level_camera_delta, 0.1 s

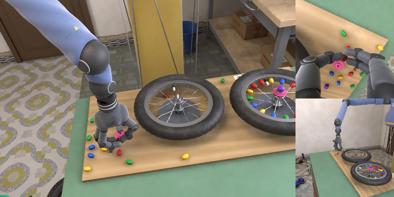R -183 719 576, 0 100 -1, -91 0 -41, 4, tips 0 -16 159, 15 7 158, -15 15 161. Camera 789, -8 67 74, 99 11 0

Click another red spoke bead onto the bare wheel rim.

R530472539500496500496t500505497i500500500m500494497
